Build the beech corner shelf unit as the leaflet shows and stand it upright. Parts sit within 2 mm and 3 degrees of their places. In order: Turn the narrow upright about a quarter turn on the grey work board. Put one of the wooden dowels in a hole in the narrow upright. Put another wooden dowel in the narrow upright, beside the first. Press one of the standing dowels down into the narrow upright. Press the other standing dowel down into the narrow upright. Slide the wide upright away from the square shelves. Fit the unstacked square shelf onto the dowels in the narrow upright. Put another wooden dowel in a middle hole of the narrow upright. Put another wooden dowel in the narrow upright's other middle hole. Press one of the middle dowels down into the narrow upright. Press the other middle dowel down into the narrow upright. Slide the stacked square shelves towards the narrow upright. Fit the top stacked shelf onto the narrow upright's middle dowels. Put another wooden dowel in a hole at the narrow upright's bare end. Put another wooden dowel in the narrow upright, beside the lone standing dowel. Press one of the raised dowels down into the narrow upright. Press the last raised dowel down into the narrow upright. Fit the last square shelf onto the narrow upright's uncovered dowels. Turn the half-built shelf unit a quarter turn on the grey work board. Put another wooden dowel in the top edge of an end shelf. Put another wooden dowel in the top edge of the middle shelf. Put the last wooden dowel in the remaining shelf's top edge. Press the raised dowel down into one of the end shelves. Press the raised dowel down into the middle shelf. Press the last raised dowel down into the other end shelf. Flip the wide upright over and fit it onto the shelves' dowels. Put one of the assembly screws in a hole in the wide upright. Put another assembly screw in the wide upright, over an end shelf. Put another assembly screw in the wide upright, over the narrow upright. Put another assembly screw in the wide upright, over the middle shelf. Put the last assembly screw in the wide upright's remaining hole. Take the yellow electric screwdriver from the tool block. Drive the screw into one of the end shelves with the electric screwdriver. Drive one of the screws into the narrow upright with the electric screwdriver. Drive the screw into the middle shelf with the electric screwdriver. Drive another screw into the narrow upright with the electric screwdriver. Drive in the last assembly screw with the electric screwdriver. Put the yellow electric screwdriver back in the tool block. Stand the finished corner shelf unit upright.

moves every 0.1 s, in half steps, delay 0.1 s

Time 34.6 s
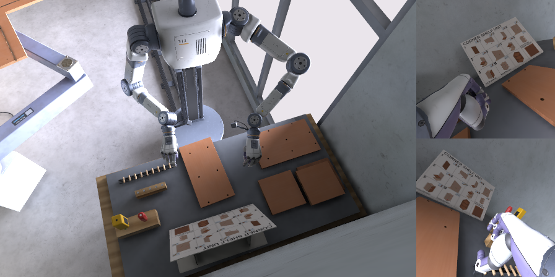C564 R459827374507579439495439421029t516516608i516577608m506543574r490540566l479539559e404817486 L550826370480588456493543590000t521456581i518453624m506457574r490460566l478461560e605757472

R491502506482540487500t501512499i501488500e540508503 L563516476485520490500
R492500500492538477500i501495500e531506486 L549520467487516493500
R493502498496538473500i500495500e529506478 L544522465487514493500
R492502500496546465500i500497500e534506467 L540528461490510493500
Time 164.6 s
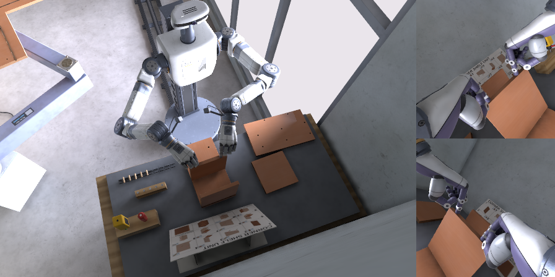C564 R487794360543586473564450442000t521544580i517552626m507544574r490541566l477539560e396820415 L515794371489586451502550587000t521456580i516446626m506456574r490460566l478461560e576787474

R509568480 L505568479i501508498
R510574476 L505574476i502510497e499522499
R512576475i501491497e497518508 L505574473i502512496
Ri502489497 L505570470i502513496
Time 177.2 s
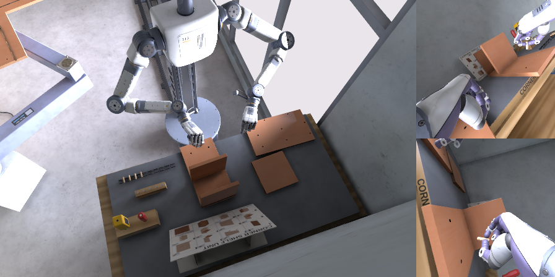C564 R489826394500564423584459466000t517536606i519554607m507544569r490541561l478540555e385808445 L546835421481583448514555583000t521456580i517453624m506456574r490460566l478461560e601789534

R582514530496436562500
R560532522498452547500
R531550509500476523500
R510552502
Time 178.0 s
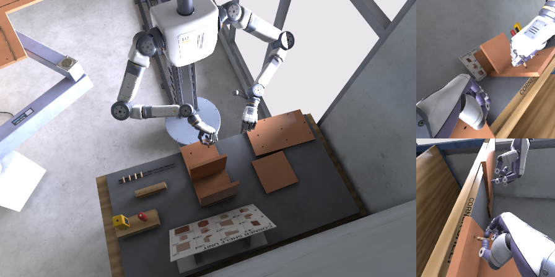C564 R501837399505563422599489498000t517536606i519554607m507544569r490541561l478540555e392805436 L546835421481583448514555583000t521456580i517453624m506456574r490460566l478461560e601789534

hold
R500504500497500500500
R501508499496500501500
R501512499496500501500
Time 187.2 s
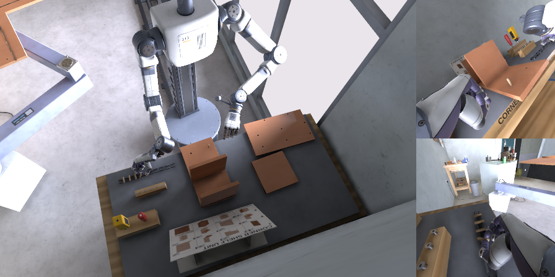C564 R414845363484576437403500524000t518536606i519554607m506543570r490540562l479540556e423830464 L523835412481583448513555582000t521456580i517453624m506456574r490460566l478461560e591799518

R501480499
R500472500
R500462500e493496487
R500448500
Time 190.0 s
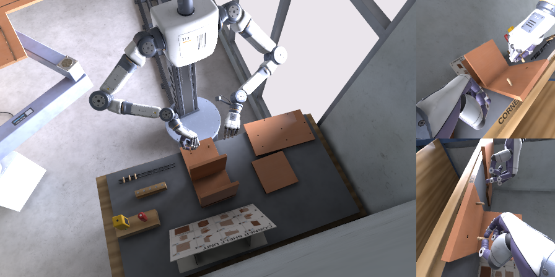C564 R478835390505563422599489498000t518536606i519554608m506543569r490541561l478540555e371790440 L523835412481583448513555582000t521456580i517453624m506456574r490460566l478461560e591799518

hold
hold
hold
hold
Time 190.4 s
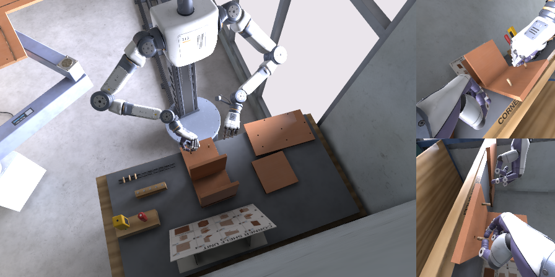C564 R478836390505563422599490498000t518536606i519554608m506543569r490541561l478540555e372791440 L523835412481583448513555582000t521456580i517453624m506456574r490460566l478461560e591799518

R501504496497500500500
R501508496493500501500
R503508497
hold
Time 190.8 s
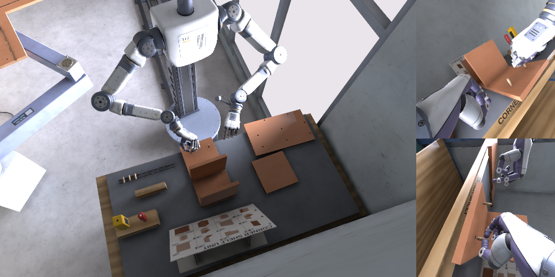C564 R478837390505561421600490498000t518536606i519554608m506543569r490541561l478540555e372792440 L523835412481583448513555582000t521456580i517453624m506456574r490460566l478461560e591799518

R500504500
R500508503
R500510503
R501508501
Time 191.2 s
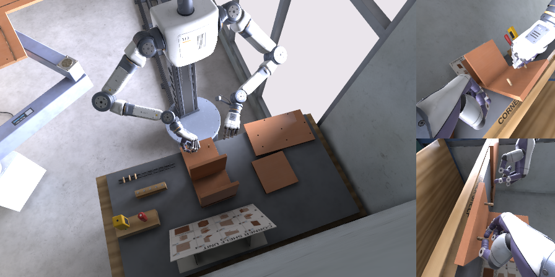C564 R478839390505561421599490498000t518536606i519554608m506543569r490541561l478540555e373793441 L523835412481583448513555582000t521456580i517453624m506456574r490460566l478461560e591799518

R500504500
Rm500501499
R500502500
hold
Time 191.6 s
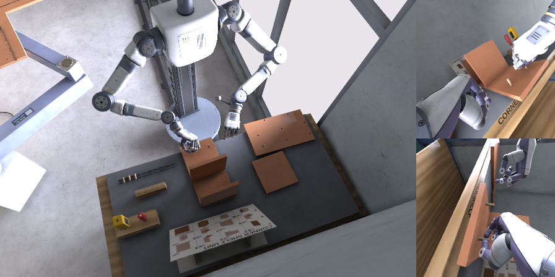C564 R478839390505561421599490498000t517536606i519554607m506544568r490541561l478540555e373793441 L523835412481583448514555582000t521456580i517453624m506456574r490460566l478461560e591799518

hold
Rt500501500i500499500
Rt500499500i500501500
Rt500496500i500503500
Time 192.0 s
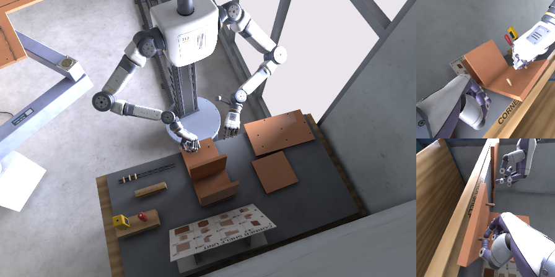C564 R478839390505561421599490498000t517535606i519554608m506544568r490541561l478540555e373793441 L523835412481583448513555582000t521456580i517453624m506456574r490460566l478461560e591799518

Rt500494500i499506500
Rt500494500i499508500m500500502r500500502l500500502
Rt500498500
Rm500500502
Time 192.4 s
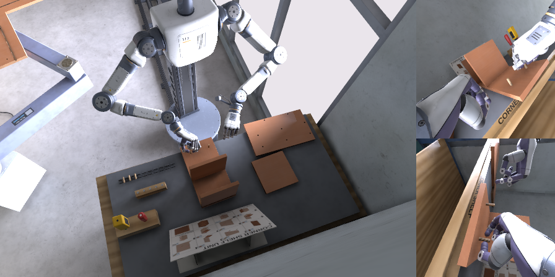C564 R478839390505561421599490498008t517530606i518562608m506544569r490541563l478540557e373793441 L523835412481583448513555582000t521456580i517453624m506456574r490460566l478461560e591799518

R500498500m500500502r500500502l500500501
R500490506m500500502r500500502l500500501
R500478514m500500502
R500454525m500500502r500500502
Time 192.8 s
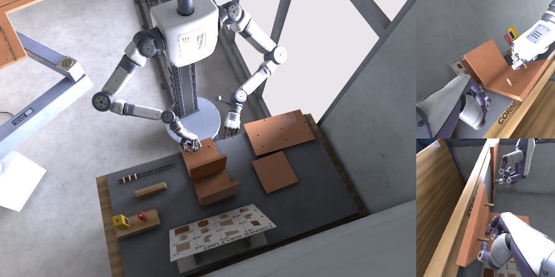C564 R478837391505561421599490498008t517530606i518563608m506544571r490541565l478540558e372792441 L523835412481583448513555582000t521456580i517453624m506456574r490460566l478461560e591799518

R498434533m500500502r500499501l501499501 L500496500
R494426517501502499500m500500502 L500478500
R486436491507508493500 L494460497501496499500
R460456447520522478500e470448498 L466458482508484500500
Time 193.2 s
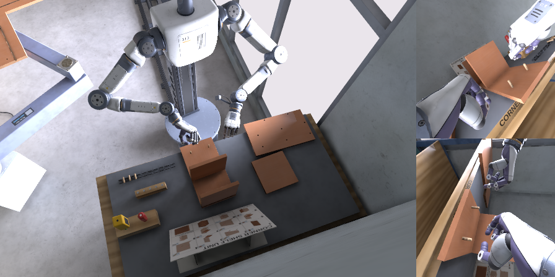C564 R477824395504562422599488496008t517530606i518563608m506544574r490540566l479539559e369786439 L522831412481583448513555583000t521456580i517453624m506456574r490460566l478461560e592797517

R432474413533534462500l500500501e460436508 L433466468516470499500
R414486391539542454500 L409482458521462499500
R411492388540544453500 L407496459521460499500e389530394
R414494391540544453500 L431512469516468499500e406522424
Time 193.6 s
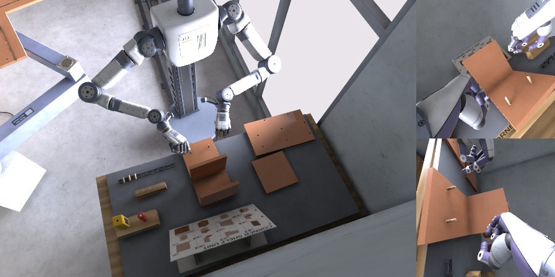C564 R462820375506579440587466463008t517530606i518563608m506544574r490540566l479539560e362774441 L507827404493589456492543590000t521456580i517453624m506456574r490460566l478461560e576802497

R415492393539542454500 L461522482509480497500
R418494395539542454500 L486518494504490499500
R417492397537542455500 L496508499
R429496413533536462500
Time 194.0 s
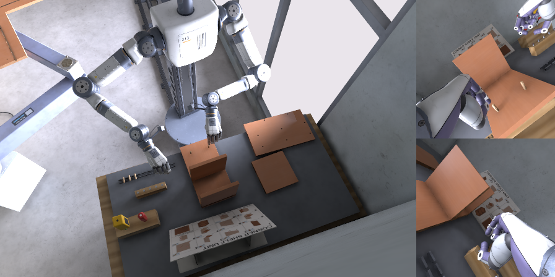C564 R445820353519590461557458429008t517530606i518563608m506544574r490540566l479539560e360769441 L502830402498591459483540590000t521456580i517453624m506456574r490460566l478461560e568804492

R445498431526528472500
R471500464513516485500
hold
R501500501500500500500
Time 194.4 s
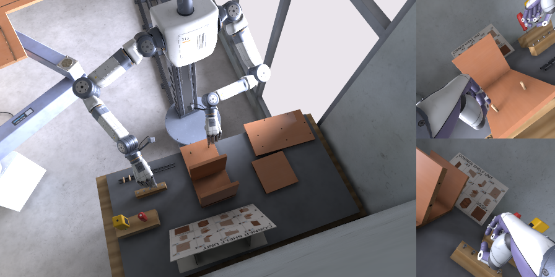C564 R438819344526591469541460418008t517530606i518563608m506544574r490540566l479539560e361768439 L502830402498591459483540590000t521456580i517453624m506456574r490460566l478461560e568804492

hold
hold
hold
hold
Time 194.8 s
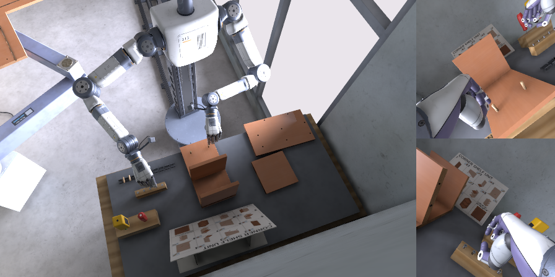C564 R438819344526591469542460418008t517530606i518563608m506544574r490540566l479539560e361768439 L502830402498591459484540590000t521456580i517453624m506456574r490460566l478461560e568804492

hold
R501502501
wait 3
Rt504502502i499504502m500500501
Rt524514503i498522509m499502517r500499505l500499501
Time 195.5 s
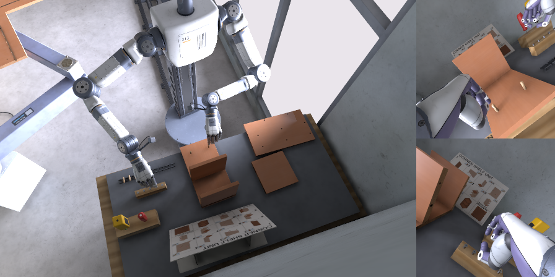C564 R438820344526591469542460418008t517530606i518563608m506544574r490540566l479539560e361768439 L502830402498591459484540590000t521456580i517453624m506456574r490460566l478461560e568804492

Rt542531496i500550508m497527545r498509535l500498513
Rt544547482i507569492m496578545r493551554l492520539
Rt524554470i509554484m499600517r492595533l482564537
Rt498548469i509531481m501584484r494596498l481579515
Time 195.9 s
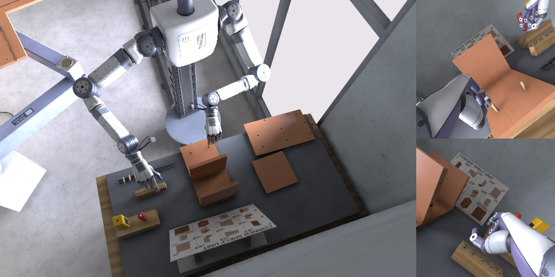C564 R438820344526591469542460418027t564565600i520623613m503590626r486563614l478545588e361768439 L502830402498591459484540590000t521456580i517453624m506456574r490460566l478461560e568804492

Ri505512489r498560477l487564488
Rt490512492i501502499m501512489l497524487
Rt496494505i494478518m499482512r500496503l500507494
Rt495478512i490445530m499432520r503451521l502481511
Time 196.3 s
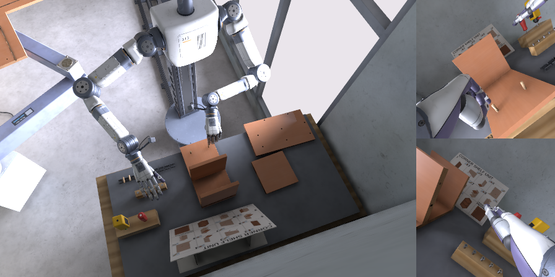C564 R438819344526591469542460418028t557603575i526641600m504651604r482643599l460618590e361768439 L502830402498591459484540590000t521456580i517453624m506456574r490460566l478461560e568804492

Rt486464513i492418523m501400490r506408502l510441509
Rt473456503i497428508m502417460r507409464l516423482
Rt472461497m504458451r505445451l514442462
Rm502490472
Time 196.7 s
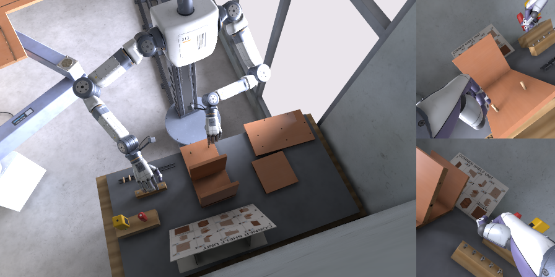C564 R438820344526591469542460418000t538564587i516558627m505548592r489545591l471548590e361768439 L502830402498591459484540590000t521456580i517453624m506456574r490460566l478461560e568804492

Rt489488496l504497484
Rt496497498i500498500r500500494l501500494
Rt497498497i500499500r500500495l500500495 L500502500
Ri500499500 L499510501
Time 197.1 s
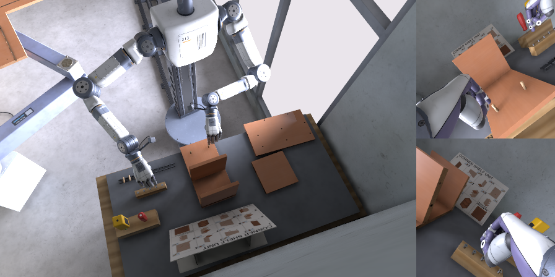C564 R438820344526591469542460418000t522546582i517549625m506544575r490540569l478538562e361768439 L502830402498591459484540590000t521456580i517453624m506456574r490460566l478461560e568804492

Rr500500498 L499518501
L500524500
L500526500
L500528500i500501500
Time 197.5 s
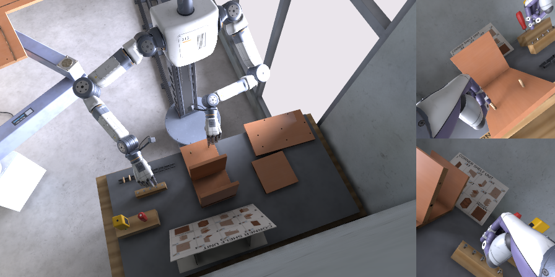C564 R438819345526591469542460418000t521544580i517548625m506544575r490540566l477538559e361768439 L502834402497591459484540590000t521456580i517453624m506456574r490460566l478461560e567806493

L500534500
L500540500i500501500
L501540499i500499500
L503538500i500499500
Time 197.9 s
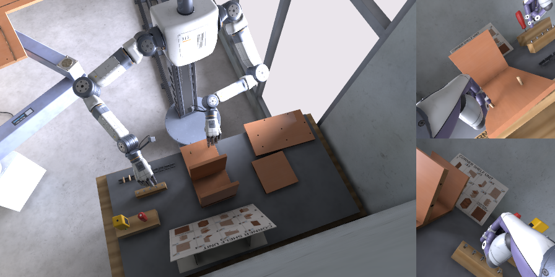C564 R438819345526591469542460418000t521544580i517548625m506544575r490540566l477538559e361768439 L501836402497590457484542589000t521456580i517452625m506456574r490460566l478461560e566807494

R500504494 L503536500i500501500
Li500498501
hold
L503536497i500501500
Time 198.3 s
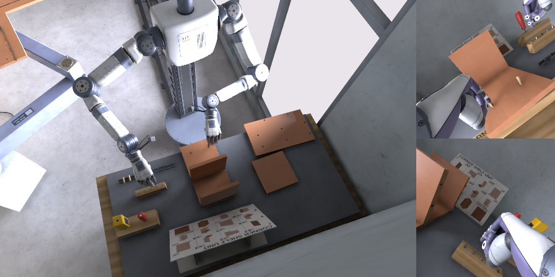C564 R438819345526591469542460418000t521544580i517548625m506544575r490540566l477538559e361768439 L501836402497590457484542589000t521456580i517450625m506456574r490460566l478461560e566807495

L503530497i500503499
L503516497i500504499e501494496
L504502496i501504499e504490490
L501488496
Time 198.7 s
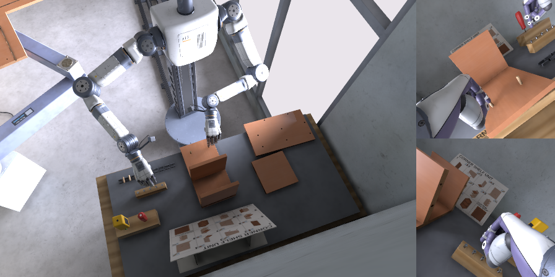C564 R438819345526591469542460418000t521544580i517548625m506544575r490540566l477538559e361768439 L501836402497591458484541590000t521456580i517451625m506456574r490460566l478461560e567806494

L499472499i500502499
L493456498
L479456493i500499500
L447470479e457488461
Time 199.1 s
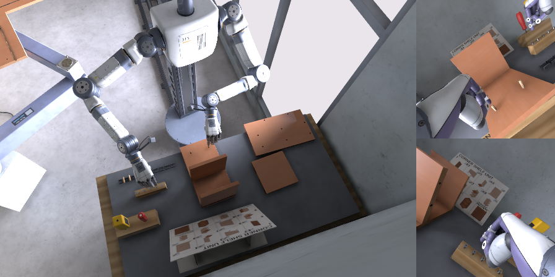C564 R438819345526591469542460418000t521544580i517548625m506544575r490540566l477538559e361768439 L501830402497591459483540590000t521456580i518454624m506456574r490460566l478461560e566804490

L420488469i500499500e431492452
L409498466i500501500e419494451
L416504470e430484454
L441516479e454480464
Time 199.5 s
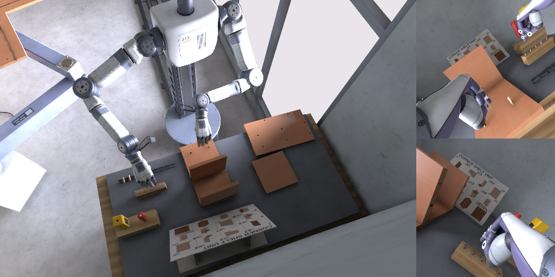C564 R438820344526591469542460418000t521544580i517548625m506544575r490540566l477538559e361768439 L485827395498591460484540590000t521456580i518453624m506456574r490460566l478461560e551802480

L469522488i500499501e475490483
L490516496
L497506500
hold
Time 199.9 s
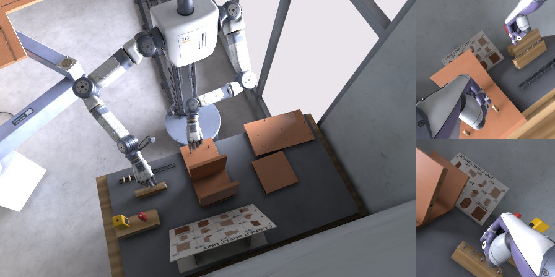C564 R438819344526591469542460418000t521544580i517548625m506544575r490540566l477538559e361768439 L479830393498591459483540590000t521456580i518453624m506456574r490460566l478461560e548801478

hold
L500506500
L500514500
L500522500
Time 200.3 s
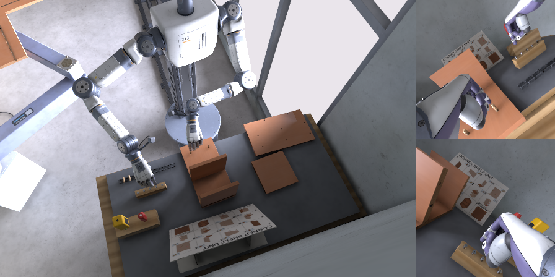C564 R438819344526591469542460418000t521544580i517548625m506544575r490540566l477538559e361768439 L479832393498591459483540590000t521456580i518453624m506456574r490460566l478461560e548801478

L500526500
L500528500
L500532500
L500538500i499498501
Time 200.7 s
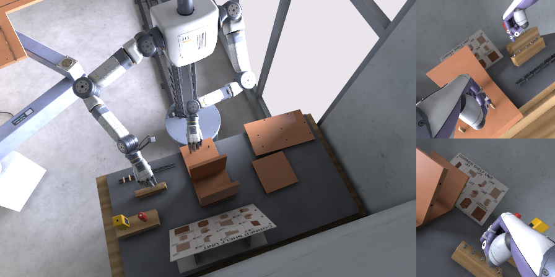C564 R438819345526591469542460418000t521544580i517548625m506544575r490540566l477538559e361768439 L478835393497591458483541590000t521456580i518453624m506456574r490460566l478461560e547803480

L500542500
L501538499
hold
L504536496
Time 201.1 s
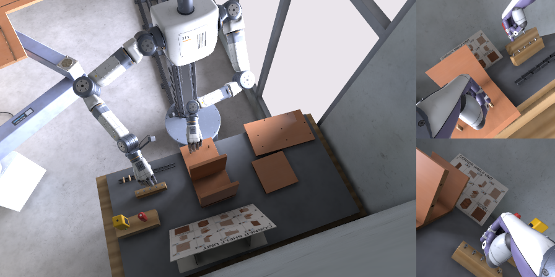C564 R438819345526591469542460418000t521544580i517548625m506544575r490540566l477538559e361768439 L478836393497590457484542589000t521456580i517450625m506456574r490460566l478461560e546804480

hold
Li500502499
hold
L504530496i500502499
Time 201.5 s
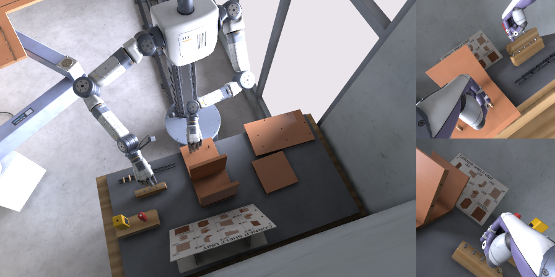C564 R438819345526591469542460418000t521544580i517548625m506544575r490540566l477538559e361768439 L478836393497590457484542589000t521456580i517450625m506456574r490460566l478461560e546804480

L503512497i500503499e503492494
L503492497
L503472497
L501462499i500503499
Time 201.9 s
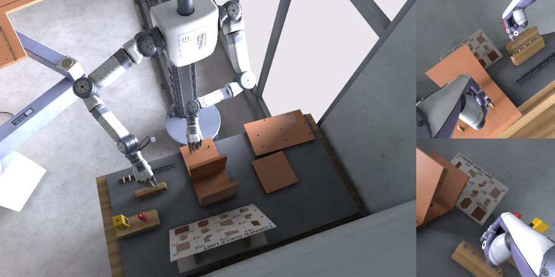C564 R438820344526591469542460418000t521544580i517548625m506544575r490540566l477538559e361768439 L478834393497591459484540590000t521456580i517453624m506456574r490460566l478461560e547802479

L501472501
L499488501i500501500
Li500499500
Li500498501
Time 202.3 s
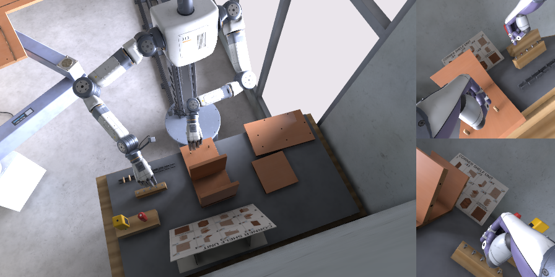C564 R438819345526591469542460418000t521544580i517548625m506544575r490540566l477538559e361768439 L478830393497591459484540590000t521456580i517453624m506456574r490460566l478461560e548801478

hold
hold
R507500502 L507500502 B500500498
R518500499500498500500 L516500502500498500500 B500500494
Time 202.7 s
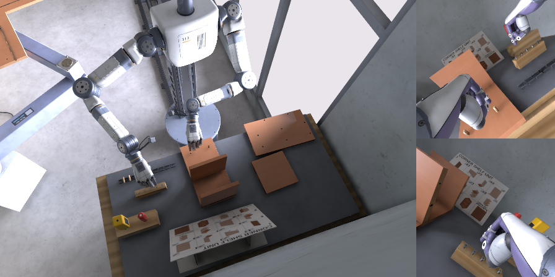C564 R438819345526591469541460418000t521544580i517548625m506544575r490540566l477538559e361768439 L479830393497591459484540590000t521456580i518452625m506456574r490460566l478461560e548801478

R531500495500494500500 L523500500500494500500 B500500489
R540500492500494500500 L528502500500492500500 B500500485
R544500491500494500500 L533502502500492500500e523498506 B500500482
R547500491500492500500 L534500503500494500500 B500500481
